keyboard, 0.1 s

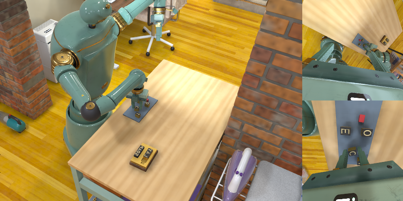R -28 1151 1131, 1 100 1, 97 -1 -23, 30. L 80 875 1397, 4 92 -38, -12 -37 -92, 110. Base. Camera 1185, 3 70 72, 100 -4 0

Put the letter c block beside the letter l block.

R> d1 j1 x30
